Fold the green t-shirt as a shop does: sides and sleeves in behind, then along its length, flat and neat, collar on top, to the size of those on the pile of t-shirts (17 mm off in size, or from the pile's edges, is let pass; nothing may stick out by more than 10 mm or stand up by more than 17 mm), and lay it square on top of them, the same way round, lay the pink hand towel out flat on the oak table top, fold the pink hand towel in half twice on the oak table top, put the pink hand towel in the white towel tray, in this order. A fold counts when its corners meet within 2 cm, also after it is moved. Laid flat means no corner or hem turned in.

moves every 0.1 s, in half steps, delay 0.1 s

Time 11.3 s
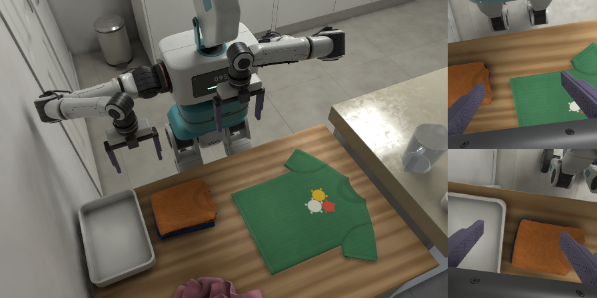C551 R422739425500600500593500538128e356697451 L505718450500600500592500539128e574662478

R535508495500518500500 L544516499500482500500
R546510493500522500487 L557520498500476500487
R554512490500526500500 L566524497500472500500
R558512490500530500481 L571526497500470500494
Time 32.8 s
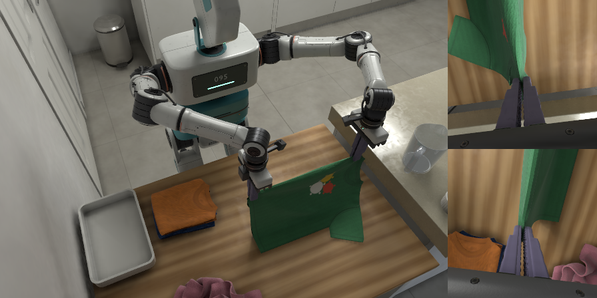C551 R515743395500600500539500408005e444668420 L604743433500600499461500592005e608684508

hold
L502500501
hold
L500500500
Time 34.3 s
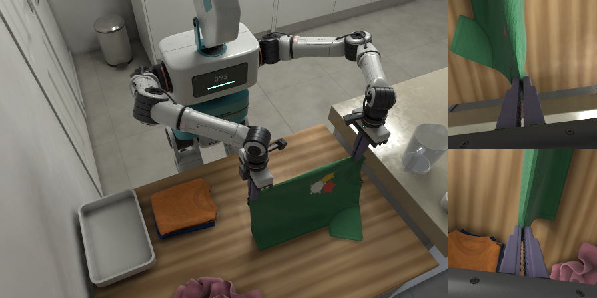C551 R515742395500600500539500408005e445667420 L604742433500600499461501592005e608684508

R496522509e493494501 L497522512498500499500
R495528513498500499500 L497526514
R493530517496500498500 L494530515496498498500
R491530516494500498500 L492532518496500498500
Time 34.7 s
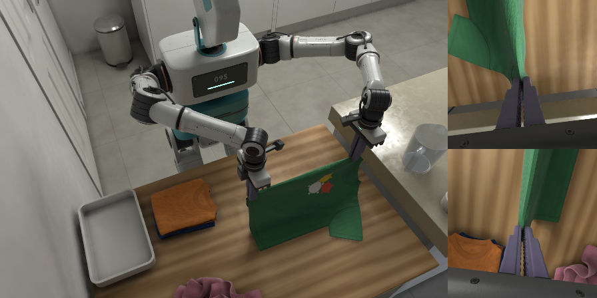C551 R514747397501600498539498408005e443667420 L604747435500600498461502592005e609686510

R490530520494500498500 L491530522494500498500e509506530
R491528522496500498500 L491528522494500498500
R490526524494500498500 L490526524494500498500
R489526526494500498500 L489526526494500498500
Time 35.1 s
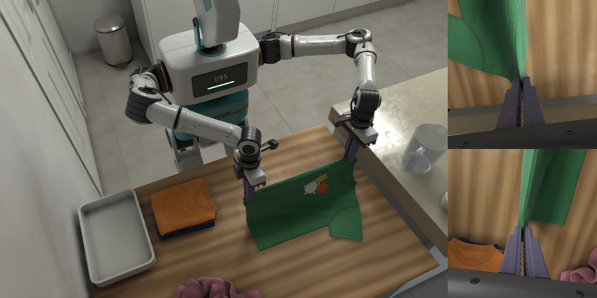C551 R512754402502600494539494408005e440666419 L602754439502600494461506592005e611688517

R489526528494500498500 L489526528494500498500
R489524528494500498500 L489526528496500498500
R489524526494500498500 L489524526496500498500
R487524525494500498500 L489524526494500498500
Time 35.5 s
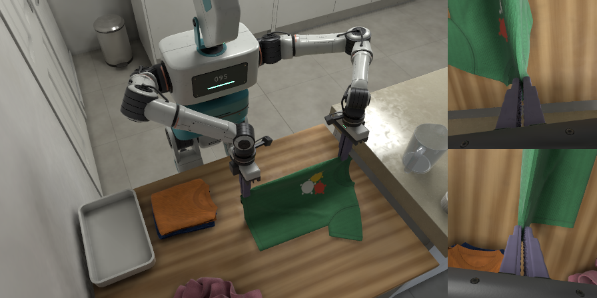C551 R510760408505599489539488409005e437664420 L599760446504599490461511592005e613692526

R487526527496500498500 L489526528494500498500
R489526528496500498500 L489526528494500498500
R489526526494500498500 L489524526494500498500
R489524526494500498500 L489524526494500498500
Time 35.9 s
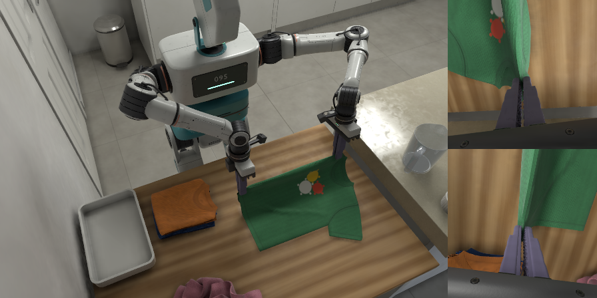C551 R507765413506599486539485409005e437663421 L597765451506599486462516591005e614694532

R489524526494500498500 L489526528494500498500
R489524528494500498500e512486512 L489526528494500498500
R489526528494500498500 L489524526494500498500
R489524526493500497500 L489524526494500498500
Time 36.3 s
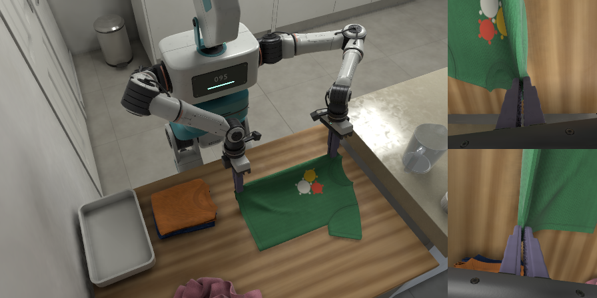C551 R505770419508598482538480410005e439661422 L594770457508598481462520590005e614697539

R489524526493500497500 L489526526494500498500
R489524526493500497500 L489526526493500497500
R487526525493500497500 L489524526493500497500
R489526528493500497500 L489524526493500497500
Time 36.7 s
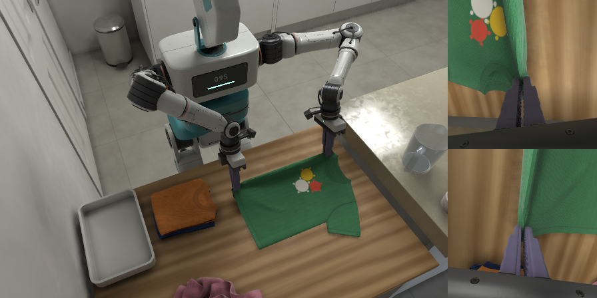C551 R503776425510597476538474411005e443659425 L592776463510597476463526589005e613701547

R489524528493500497500 L489526526493500497500
R489524526494500498500 L491526527493500497500
R489524526494500498500 L489522528493500497500
R489522528493500497500 L489522528493500497500
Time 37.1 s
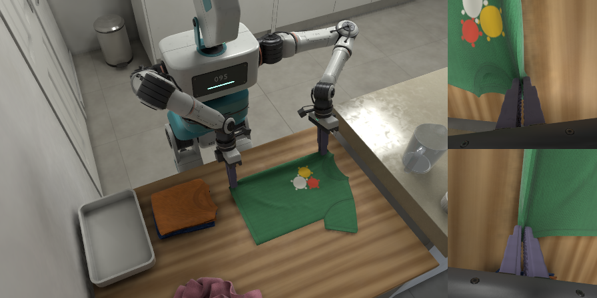C551 R500781430512595471537469413005e449659426 L590781468513595471463532587005e611703555

R489520528493500497500 L489520526493500497500
R489516526494500498500e528512505 L490516524494500498500
R490512520496500498500e523506507 L492512518
R493508512e514508503 L497510512497500501500
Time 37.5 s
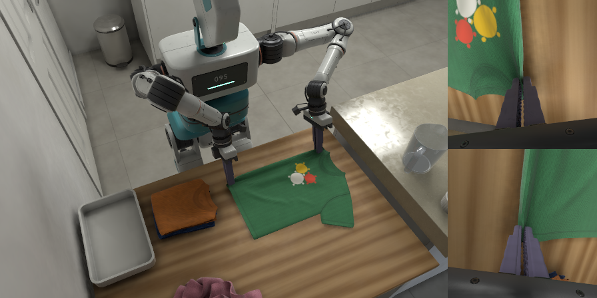C551 R498785436514593467536464414005e455662427 L587785474514593466464537586005e608705562

R497504507498500499500 L500506506
R499502502
L500500500
hold
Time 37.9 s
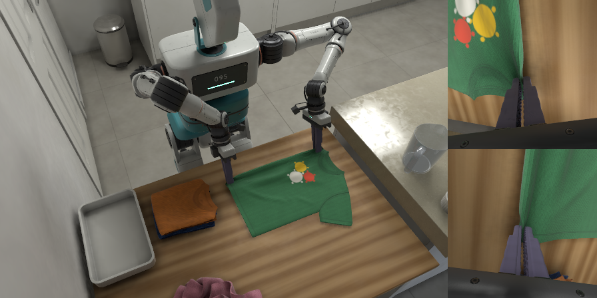C551 R497786438515593465536462415005e457663427 L587786475514593466464537586005e607705565

hold
hold
R499498502500500500507 L500500500500500500507
R499496502
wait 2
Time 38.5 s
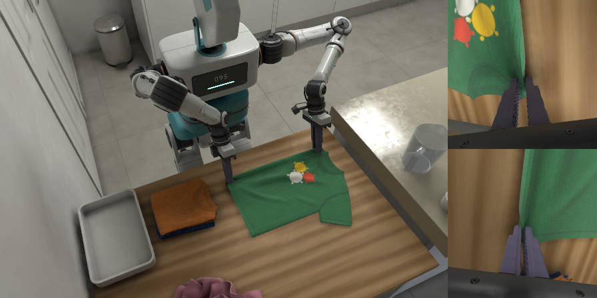C551 R497786438515593465536462415012e457663427 L587786475514593466464537586012e607705565

hold
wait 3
R500498500503500503510 L499496502503500499510
R500496500505500504518 L498492504506500500518
R499494502506502502500 L498492504506500500500
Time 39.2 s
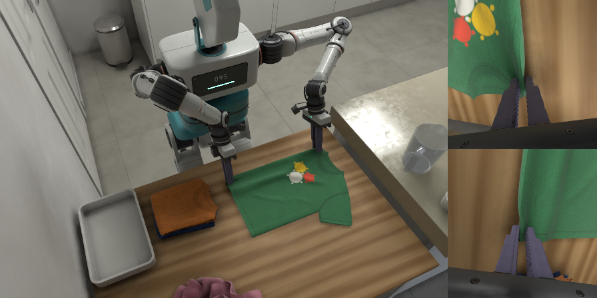C551 R497785438514593467537464414014e457663427 L587786475514593467464536586012e607705564

R498494504508502501510 L497494503506500502516
R498496504507500503500 L497496503507498503500
R498496504506500502500 L498496504507498503500
R498496506506500502500 L500496504506500502500
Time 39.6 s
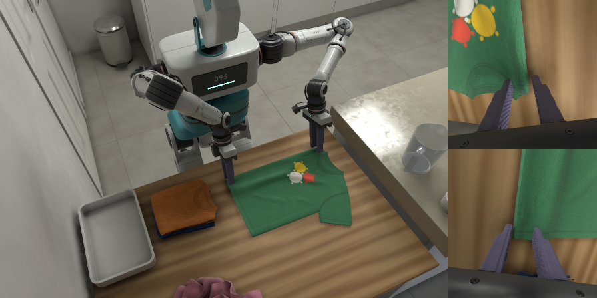C551 R497784438512595471537469412034e454661427 L586784476513595472463531587034e608705562

R496494505507500503503 L498494506506502502504
R497490503509500504500 L498488506509500504500
R498482504511500505503 L498482506511500505500
R499472502515500506500 L499474502517500507500
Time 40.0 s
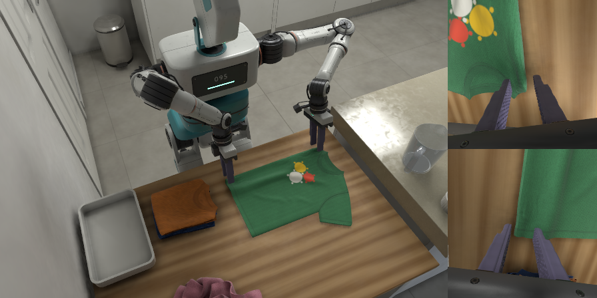C551 R496782439509597477537475411040e451660427 L586782477510597477462525589038e609704561

R503464499520500508503 L500464496520500508505
R507458488517500507500e458494491 L503458486517500507500
R510458476511500505500e464496494 L510456476511500505503
R514462467509500504500 L514462467509500504500
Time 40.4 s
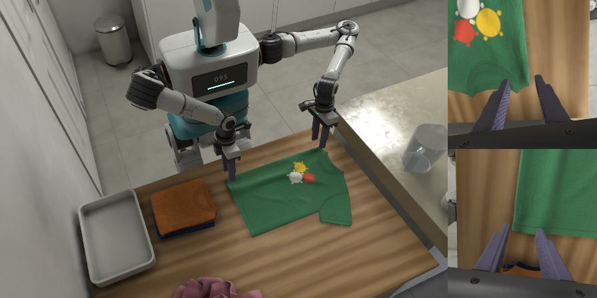C551 R497774438505599489538488408043e442658425 L586774475505599489461512591046e612702553

R518470457509498504500 L518470456507500503500e508476443
R521482450 L521482448506500502500e508474445
R524492447503500503503 L524492447504500502500
R525500445503500503500 L525502445504500502500
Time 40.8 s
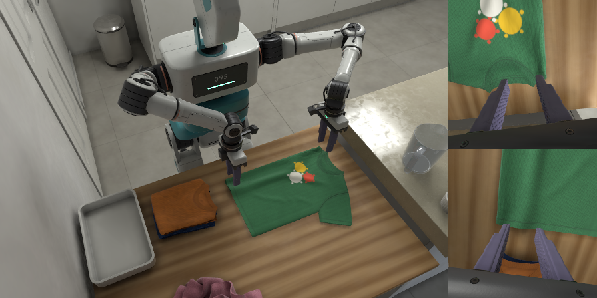C551 R501769428502600494539494408043e437660422 L590769466503600495461506592046e614697542

R524508441504500502500 L524508443
R525512439 L524510441502500501500
R524512441502500501500 L524510441502500501500
R524510441502500501500 L524510441503500499500
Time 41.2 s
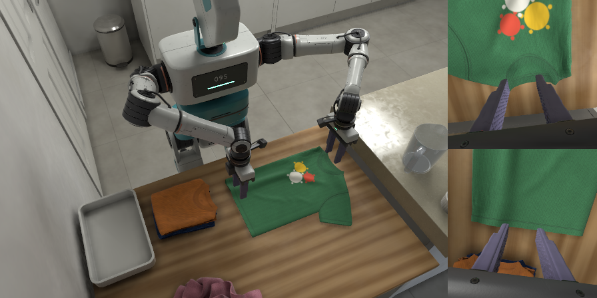C551 R507770416501600497539497408046e439667418 L596770453501600497461503592046e614695529

R524510441502500501500 L524512443503500499500
R523510445502500501500 L523510445502500501500
R521510450502500501500 L522510451502500501500
R518508462 L519506460
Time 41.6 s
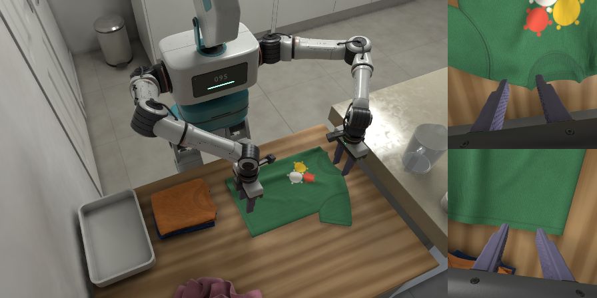C551 R512772403500600500539500408046e443675416 L601772441501600500461500592046e612695516

R513506475500500500500e517510501 L511504472500500500500e492494473
R505502487 L505502487
L502500496
hold
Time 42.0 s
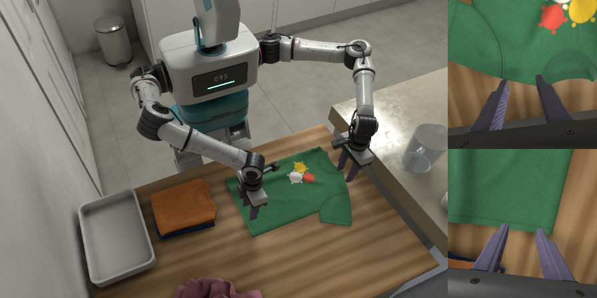C551 R514773398499600500539501408046e447678416 L603773436500600500461500592046e611694509

hold
R500506500 L500506500
R499514502 L500514500
R498524506 L500524500
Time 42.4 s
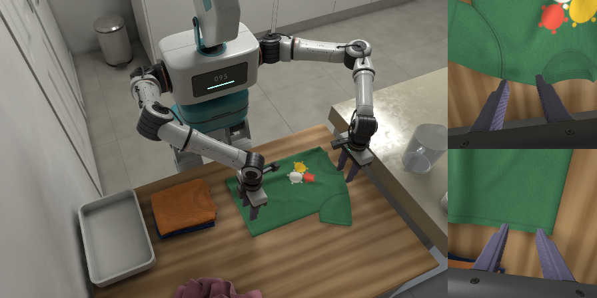C551 R514774399500600500539500408046e446678416 L603774436501600500461500592046e611695510

R500530506 L498530499
R500534506 L498534499
R498536504 L498538499
R499538502 L499536497
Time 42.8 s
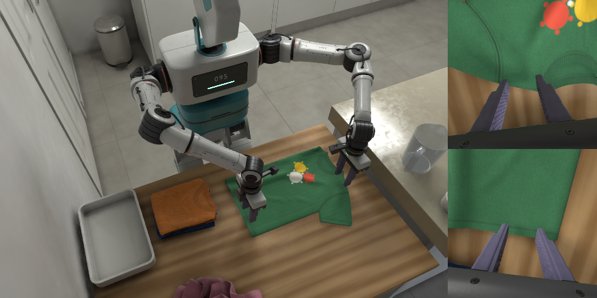C551 R514781400499600500539500408046e447681415 L603781436501600500461500592046e611697509

R500534500 L500534500
R500526500 L500526500
R500518500 L499518502
L500508500
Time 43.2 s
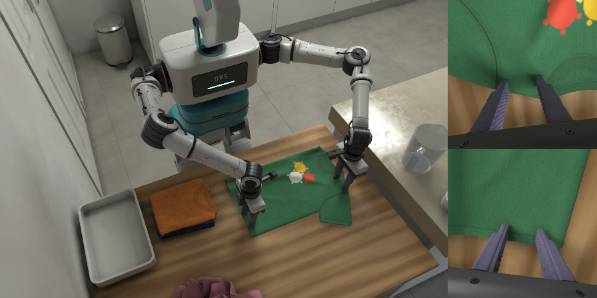C551 R514787400500600500539500408046e448685414 L602787436501600500461500592046e610700508

R500504500500500500495 L500504500500500500495
R499504502
R499504502500500500490 L499504502500500500490
R498504504 L498504504
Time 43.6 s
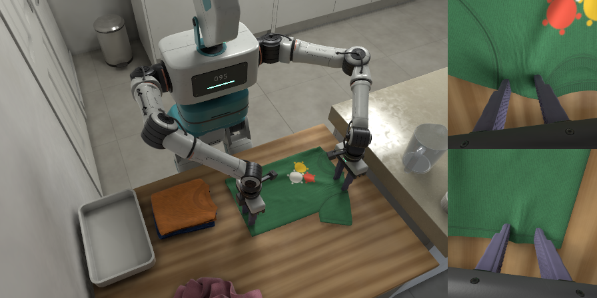C551 R514788400500600500539500408036e449685414 L602788436501600500461500592036e610700507

R498504506500500500495 L498504506500500500495
R497504507 L497504507
R495504507502500501495 L497504507502500501496
R495504507 L499504508
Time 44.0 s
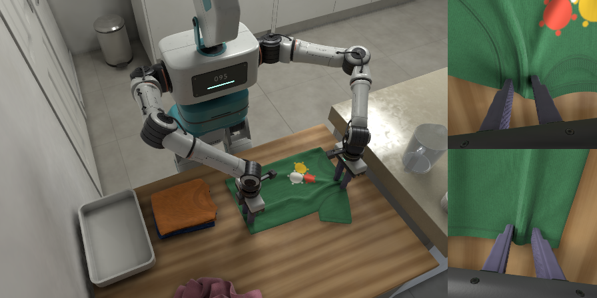C551 R513788401500600500539500408027e448685414 L602788437501600500461500592027e611700508

R498504506500500500495 L500504506500500500495
R497504507 L499504508
R497504507500500500495 L499504508502500501495
R495504507 L499504508
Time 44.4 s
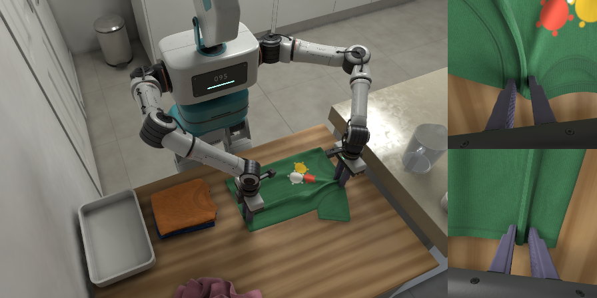C551 R513788402500600499539499408017e448684414 L601788438500600500461501592017e611700509

R495504507502500501496 L498504506500500500495
R497504507 L497504507
R497504507502500501496 L499504508502500501497
R497504507 L499504508
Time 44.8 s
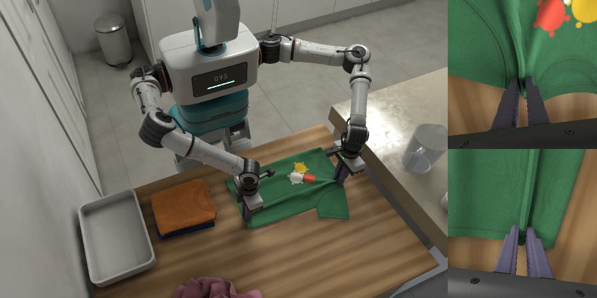C551 R512788403500600500539500408008e447684414 L601788439500600499461501592009e611700511

R498504506500500500497 L499504508500500500497
R495504507 L499504508
R495504507 L499504508
L498504506503500499500
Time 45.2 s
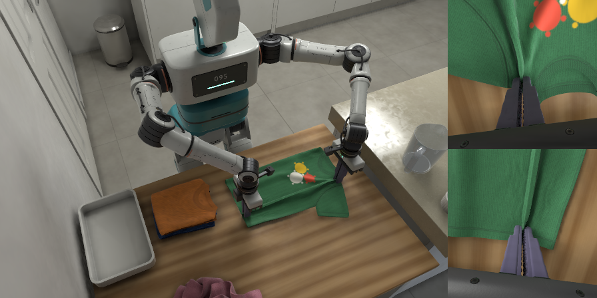C551 R512788404500600499539499408004e447683414 L601788440500600499461501592004e612700512

R498504504
hold
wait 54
R498498504 L500498504
R495490507 L499490508
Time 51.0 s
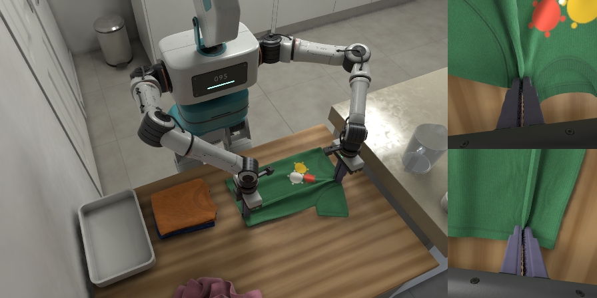C551 R512788404500600499539499408004e447683414 L600788440501600500461501592004e612700512

R493482512 L497482514
R493474517e495474507 L493476517
R492472520 L492472520
R491472522 L491470522
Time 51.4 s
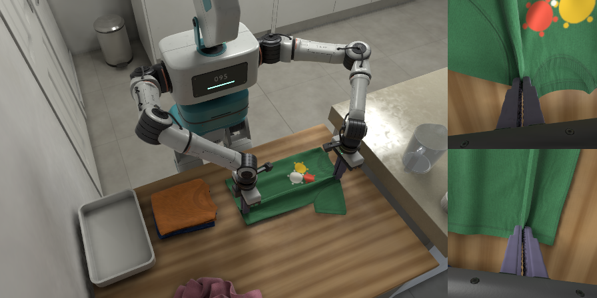C551 R510784407500600500539500408004e445680415 L600784443501600500461500592004e612699514

R488472523 L490470524
R487472525501500503500 L489472526e504486528
R489472526 L489474526e503484525
R489472526 L489474526
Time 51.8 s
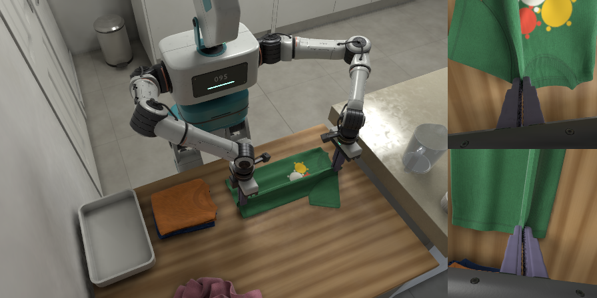C551 R508778412500600500539500408004e443674416 L598778448501600500461501592004e613697520

R489472526 L489472526
R489472526 L489472526
R489472526 L489472526
R489472526 L489472526
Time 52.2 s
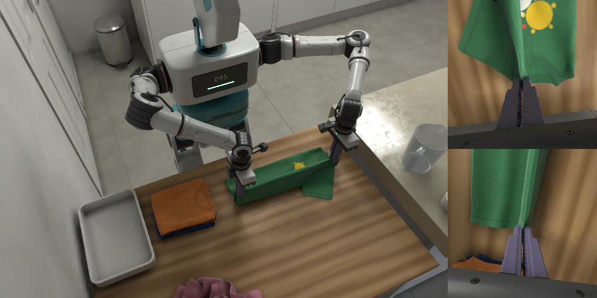C551 R506772418499600500539500408004e440669418 L595772453501600500461501592004e614695526

R487474525 L489472526
R487472525 L489474526
R489472526 L490472524
R489472526 L489472526
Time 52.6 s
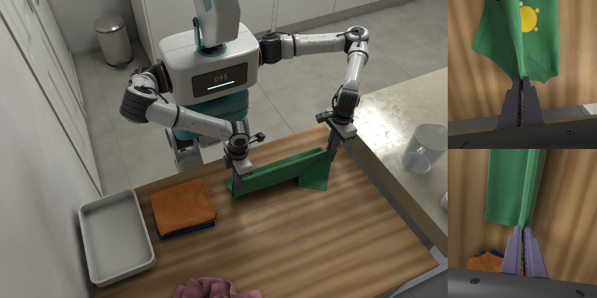C551 R503766423499600500539500408004e437664420 L593766459501600500461501592004e614694531

R489474526 L489472526
R489472526 L489472526
R489472526e488476514 L489474526
R489472526 L489474526
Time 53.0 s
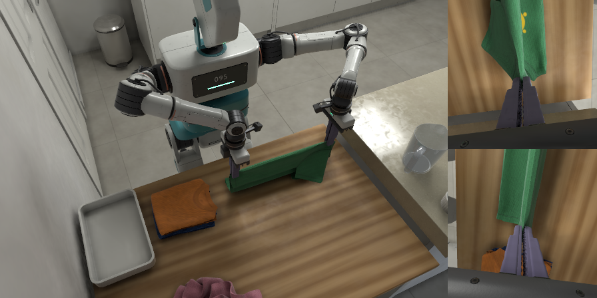C551 R501760429499600500539500408004e434660422 L591760465501600500461500592004e614694536

R489474526 L489474526
R489474526 L489474526
R489474528 L487474527
R486476529 L489476528
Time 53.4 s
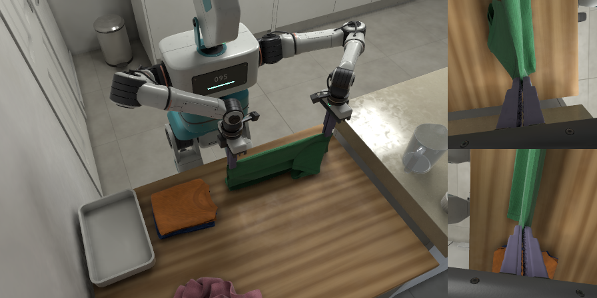C551 R499754434500600500539500408004e431656425 L588754470501600500461500592004e614694541

R487480527 L489478528
R489482526 L489482526
R492486520 L492486520
R495492513 L494492515
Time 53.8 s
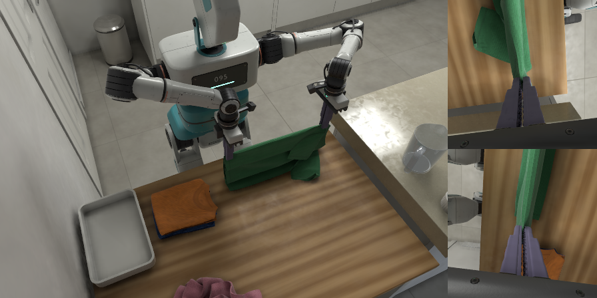C551 R496748441499600500539500408004e428652427 L585749477501600500461500592004e613695545

R498496506 L497496507
hold
hold
hold
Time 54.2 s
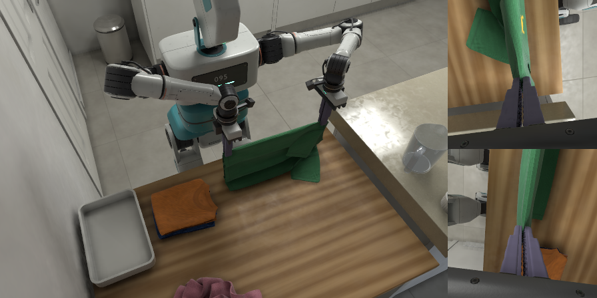C551 R495748442499600500539500408004e428652428 L585748478501600500461500592004e613695546

hold
hold
hold
hold
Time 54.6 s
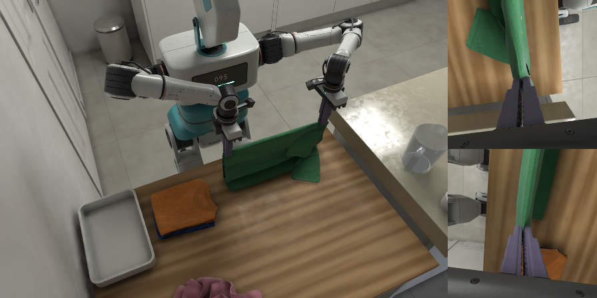C551 R495748442499600500539500408004e428652428 L585748478501600500461500592004e613695546

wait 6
R498504506 L498504504
R496508509 L497508507
R498512506 L498512506
R500516500 L500516500
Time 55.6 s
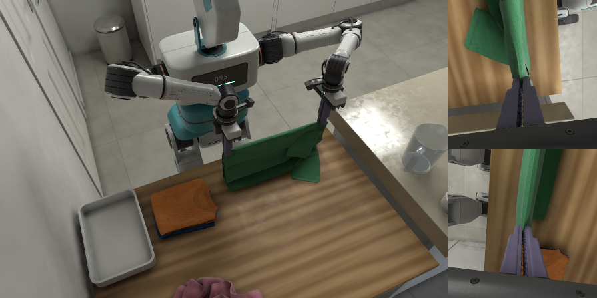C551 R495749443499600500539500408004e428652428 L584749479501600500461500592004e613696547

R504520491 L504520491502500501500
R507520483502500501500 L507520483
R509516478504500500500e508512490 L509516478504500502500
R511514474504500500500 L511514474
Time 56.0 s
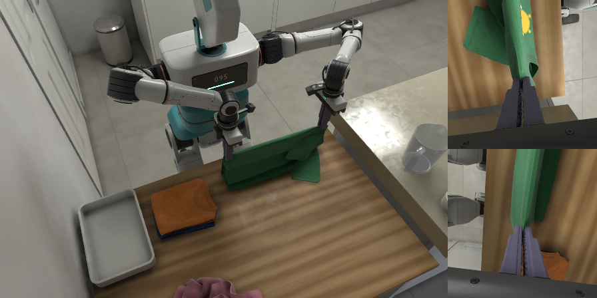C551 R496753441499600501539501408004e430654426 L585753477500600502461499592004e613696545

R511512474504500502500 L511512472502500501500
R511514474 L511512474504500502500
R511514474502500501500 L511514474504500502500
R511514474504500502500 L510516476504500502500e501488477
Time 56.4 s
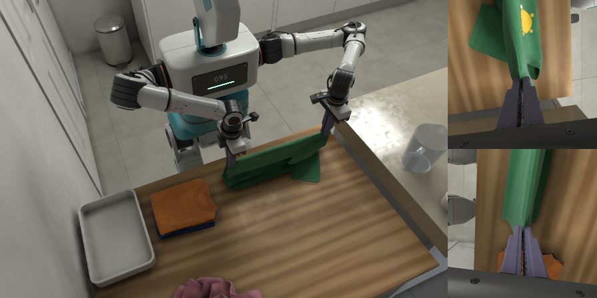C551 R498756435498600504539504408004e432657424 L588756471499600505461495592004e614695539

R510516476504500502500 L510516476504500502500
R509518478504500502500 L510516476504500502500
R509520478506500502500 L509520478504500502500
R509520478506500502500 L510520480506500502500
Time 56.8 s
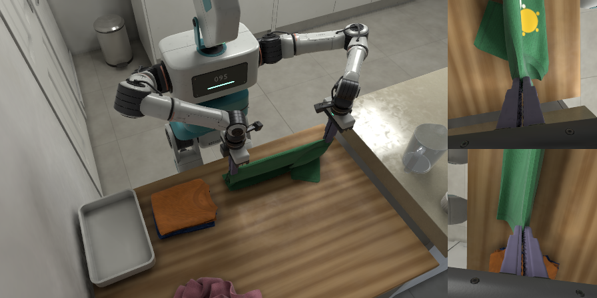C551 R500759430497600507539508408004e434661421 L590760466497600508461492592004e614693533

R509520478506500502500 L509520478506500502500
R509520478506500502500 L509520478504500502500
R509520478506500502500 L509520478504500502500
R508520480506500502500 L508520480506500502500
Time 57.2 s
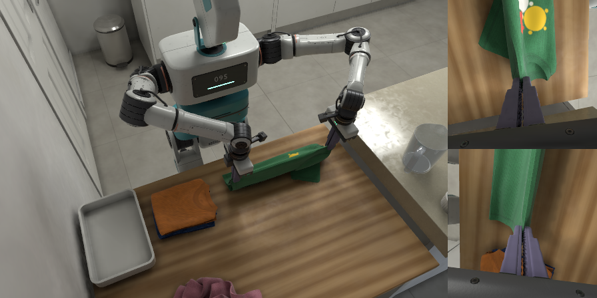C551 R503764425495599512538513409004e437667418 L592764461496599512462488591004e614693527

R508520480504500502500 L508520480506500502500
R509520478504500502500 L511520479504500502500
R508522480506500502500 L511522479504500502500
R508522480506500502500 L508522480506500502500
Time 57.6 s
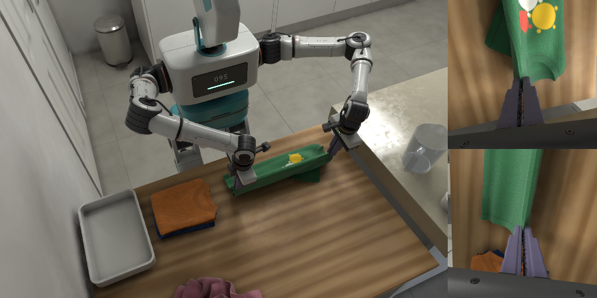C551 R505768421493599515538517409004e439672416 L594768457494599516462483591004e613693520

R508522480506500502500 L508522480506500502500
R508522480506500502500 L508520480506500502500
R508522480506500502500 L508522480506500502500
R508522480506500502500 L508522480506500502500
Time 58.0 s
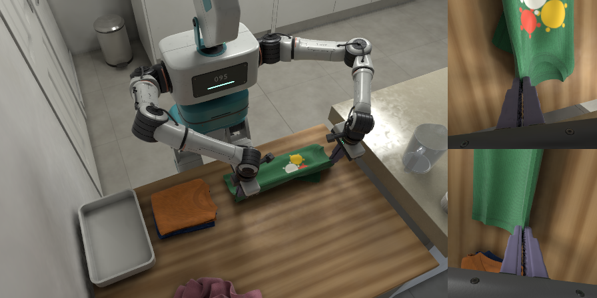C551 R507774416491597521538522410004e444680414 L596774452492597521462477590004e611695511

R508522482507500503500 L508522482506500502500
R508522482506500502500 L508522482506500502500
R508522480506500502500 L508522480506500502500
R508522480506500502500 L508522480506500502500
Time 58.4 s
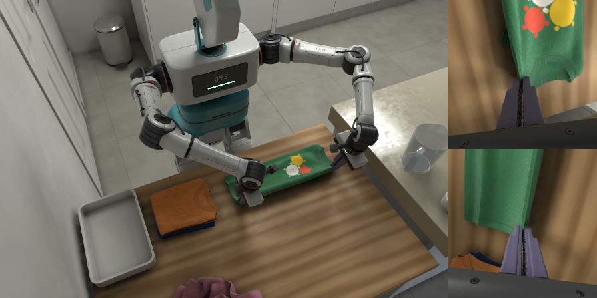C551 R508778412489596525537527411004e447685414 L598778448490596525463473589004e610697505

R508522480506500502500 L508522480506500502500
R510522480506500502500 L508522482506500500500
R508522482506500502500 L508520482506500500500
R507520483 L507518483504500502500
